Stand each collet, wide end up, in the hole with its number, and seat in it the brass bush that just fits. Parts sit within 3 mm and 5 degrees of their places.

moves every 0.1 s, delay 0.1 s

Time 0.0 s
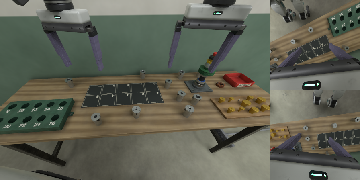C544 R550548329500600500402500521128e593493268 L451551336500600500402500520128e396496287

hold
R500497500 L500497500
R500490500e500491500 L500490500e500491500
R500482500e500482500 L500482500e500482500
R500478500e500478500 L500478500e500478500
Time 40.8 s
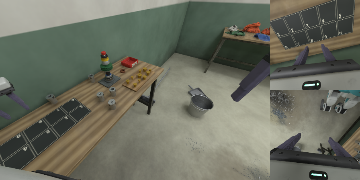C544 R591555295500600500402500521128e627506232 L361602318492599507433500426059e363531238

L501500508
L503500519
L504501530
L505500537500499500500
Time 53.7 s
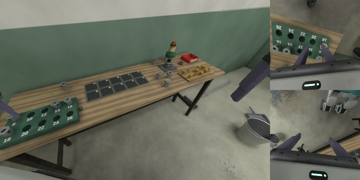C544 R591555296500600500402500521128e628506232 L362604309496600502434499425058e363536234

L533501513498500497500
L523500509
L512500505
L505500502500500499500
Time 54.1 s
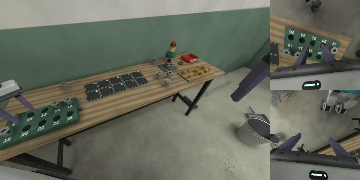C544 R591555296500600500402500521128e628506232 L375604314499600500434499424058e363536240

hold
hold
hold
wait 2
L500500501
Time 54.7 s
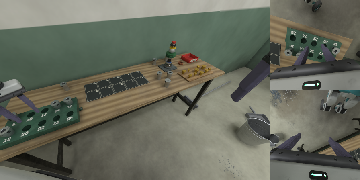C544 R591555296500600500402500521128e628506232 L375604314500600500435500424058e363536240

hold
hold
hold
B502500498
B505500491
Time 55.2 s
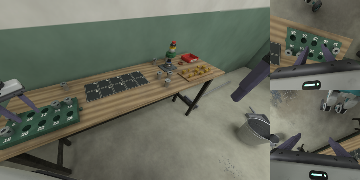C544 R591555296500600500402500521128e628506233 L375604315500600500435500424058e363536241

B510500482
B515500473
L501500501 B521499464
R501500500 B525499456
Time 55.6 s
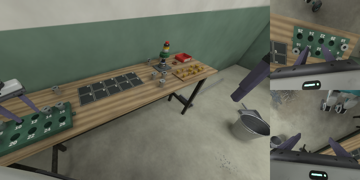C544 R591555296500600500402500521128e628506233 L375604315500600500435500424058e363536241

L501500501 B529499448
L500500501 B533498441
L500500501 B537498436
R501501500 B539497431
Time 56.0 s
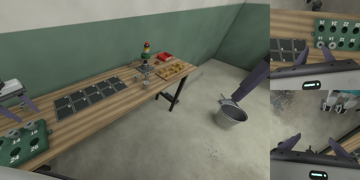C544 R591555295500600500402500521128e627506233 L375604315500600500434500424058e362536235

L501500501 B541497427
B543497424
B544497422
B545497421
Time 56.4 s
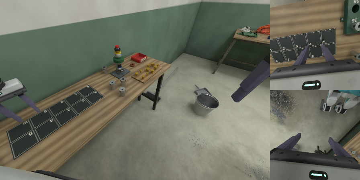C544 R591555295500600500402500521128e628506232 L376604315500600500435500424058e363536241

B544497421
B543497423
B542497426
B540497429
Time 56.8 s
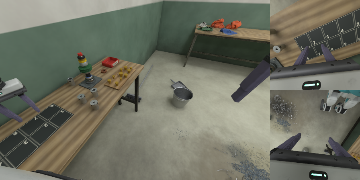C544 R591555295500600500402500521128e627506233 L375604315500600500435500424058e362536235

B537497434
B534498440
B530499446
L499500499 B526499453
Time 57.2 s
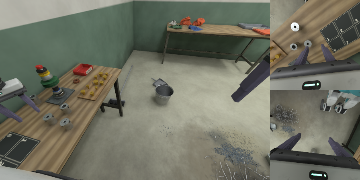C544 R591555295500600500402500521128e627506233 L375604315500600499435500424058e362536237

B522499462
R500500500 B517499470
B512500479
L499500499 B507500488
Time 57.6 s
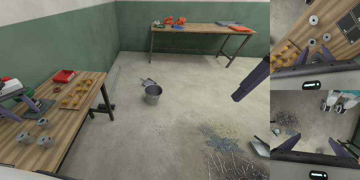C544 R591555295500600500402500521128e627506232 L375604315500600500435500424058e363536240

R499499500 L499500498
hold
hold
hold
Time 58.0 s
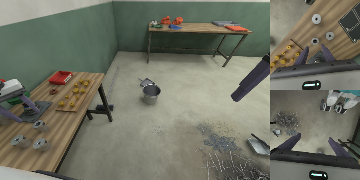C544 R591555296500600500402500521128e628506233 L375604315500600500435500424058e363536241

hold
L502507498
L504515495
L505522493
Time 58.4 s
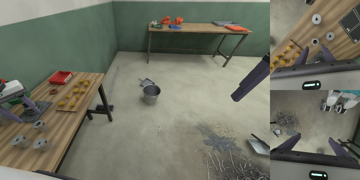C544 R591555296500600500402500521128e628506232 L376607314500600500434500424058e363536240

L504527493
L503527496
L501524498
L500519500
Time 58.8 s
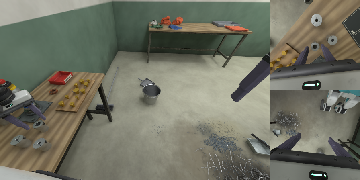C544 R591555296500600500402500521128e628506232 L377619311500600500434500424058e363535240

L500514500
L500508500
hold
L500500500
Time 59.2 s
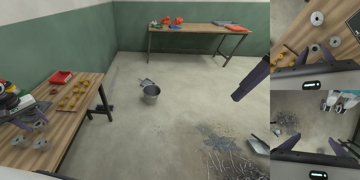C544 R591555296500600500402500521128e628506232 L377623312500600500435500424058e363535241

L500500500500500500460
L500500500500500500460
L500500500500500500460
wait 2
L500500500500500500460
L500500500500500500490
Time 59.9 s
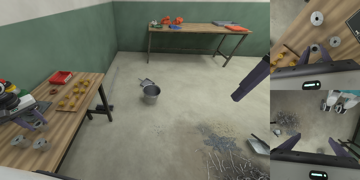C544 R591555296500600500402500521128e628506232 L377623311500600500434500424043e363535241

L500500500500500500490
L500500500500500500490
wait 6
L500500499
hold
hold
L500491500
L500482500
L501470500
L500461496e499503491
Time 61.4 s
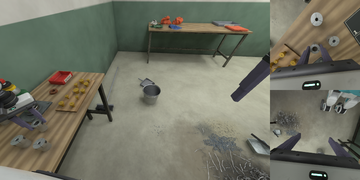C544 R591555296500600500402500521128e628506232 L377618311500600500435500424043e363535239

L498462487
L496469477
L495480468
L495489465
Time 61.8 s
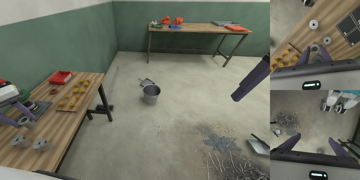C544 R591555296500600500402500521128e628506232 L376603304500600500434500424043e364535227

L496496472
L498498482e503503483
L499499492
hold
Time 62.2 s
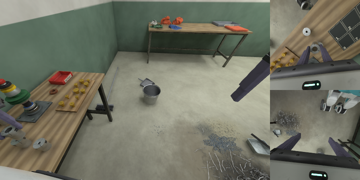C544 R591555296500600500402500521128e628506232 L375602293500600500435500424043e366536218

hold
hold
B498500502
B492500507
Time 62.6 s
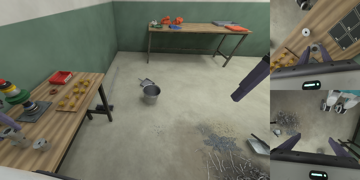C544 R591555296500600500402500521128e628506232 L375602293500600500434500424043e365536218

B483500514
B474499521
L499499498 B466499527
L500498498 B459499533
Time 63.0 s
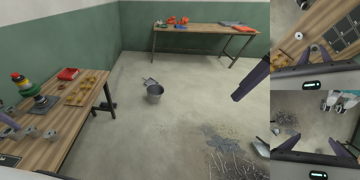C544 R591555296500600500402500521128e628506232 L375602293500600500435500424043e365536218

R499500500 B452499539
B446498544
R500499499 L500499499 B442497548
L500499499 B438497552
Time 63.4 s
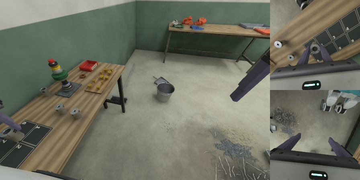C544 R591555296500600500402500521128e628506233 L375602293500600500435500424043e366536218

B435497554
B433496555
L500498499 B432496556
B432496556
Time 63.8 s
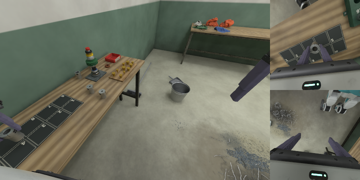C544 R591555296500600500402500521128e628506233 L374602293500600500435500424043e366536218

B434497555
B437497552
B441497549
B445498545
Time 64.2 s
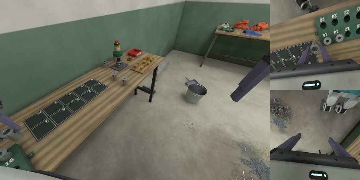C544 R591555296500600500402500521128e629506234 L374602293500600500435500424043e367536223

B451498541
L501499501 B457498535
B464499529
B472500523
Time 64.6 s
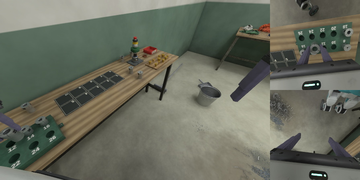C544 R591555296500600500402500521128e628506233 L375602293500600500435500424043e366536218

L500499501 B481500517
R501501500 L501499502 B490500509
hold
hold
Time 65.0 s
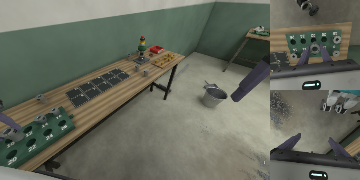C544 R591555296500600500402500521128e628506233 L375602293500600500435500424043e366536219

hold
hold
hold
hold
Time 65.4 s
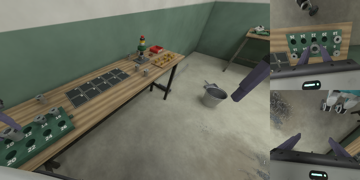C544 R591555295500600500402500521128e628506232 L375602293500600500435500424043e366536219

hold
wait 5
L505508498
L509517497
L508520497
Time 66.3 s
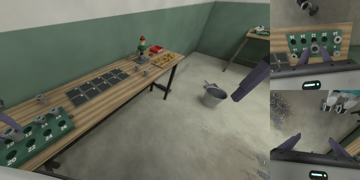C544 R591555296500600500402500521128e628506232 L376605292500600500434500424043e366536218

L505519497
L503515498
L501510500
L500507500
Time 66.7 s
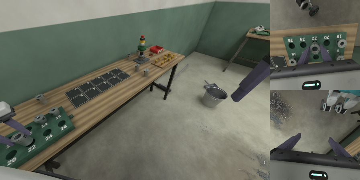C544 R591555296500600500402500521128e628506232 L378613292500600500434500424043e366535219

L500507500
L500510500e499503501
L500513500
L500512500
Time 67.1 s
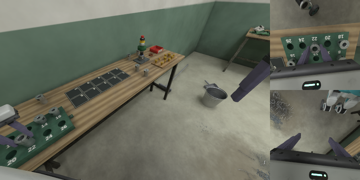C544 R591555296500600500402500521128e628506232 L378618292500600500435500424043e365536219

L501509500
L500505500
L500500500
hold
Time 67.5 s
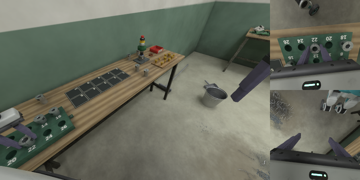C544 R591555295500600500402500521128e628506232 L378621292500600500434500424043e365536220

hold
L500500500500500500515
hold
hold
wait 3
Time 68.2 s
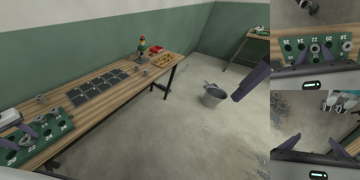C544 R591555296500600500402500521128e628506232 L378621292500600500434500424058e365536220

L500495500
L500486500
L499477501
L498469503e499503499
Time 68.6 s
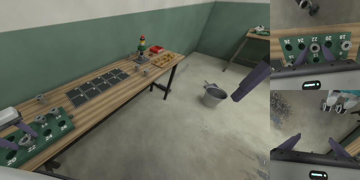C544 R591555296500600500402500521128e628506232 L378615292500600500435500424058e365535219

L493470512
L485477524
L478486534
L475494538
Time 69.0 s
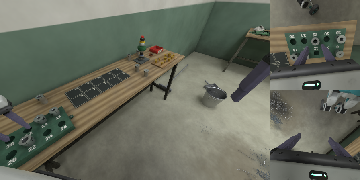C544 R591556296500600500402500521128e628506232 L373605299500600500435500424058e364536227

L475499538
L475500537
L479501531
L485501521
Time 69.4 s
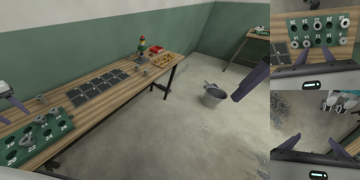C544 R591556295500600500402500521128e628506232 L362604316501600499435500424058e363536243

L491500512
L496500505
hold
hold
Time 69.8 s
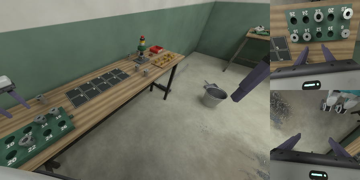C544 R591556296500600500402500521128e628506232 L359605320500600500434500424058e364536246

hold
B503500497
B510500490
L501500501 B520500480
B530499469
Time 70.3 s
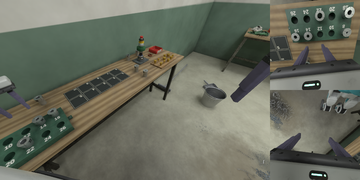C544 R591555296500600500402500521128e628506233 L359605321500600500435500424058e364536246

R501501501 L502500503 B539498459
B547498451
L501500501 B554498444
R501500501 B559497438
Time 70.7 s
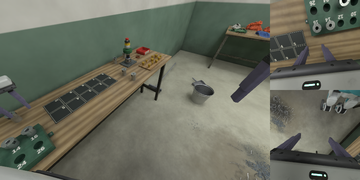C544 R591555295500600500402500521128e628506232 L359605321500600500434500424058e364536246

B563496434
B565495432
R501501500 B565495431
B564496432
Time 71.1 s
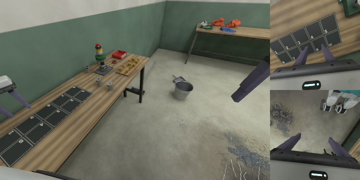C544 R591555295500600500402500521128e629506232 L359605321500600500434500424058e365536253

B562497435
L500500500 B558497439
B552497445
B545497453
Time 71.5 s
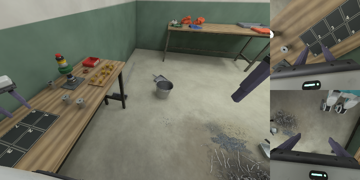C544 R591556295500600500402500521128e629506232 L359605321500600500434500424058e365536251

B537498461
R499499499 B527499471
L499500498 B518500481
B508500491
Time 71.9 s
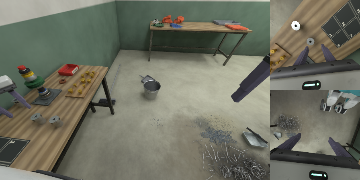C544 R591556295500600500402500521128e628506232 L359605320500600499435499424058e363536246

R499499499 L499499498
hold
hold
R500501501
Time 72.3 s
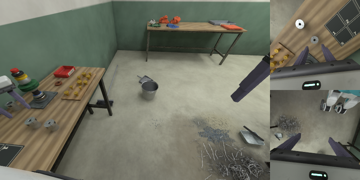C544 R591555295500600500402500521128e628506232 L359605320500600500435500424058e364536246

hold
hold
L503507497
L507514494
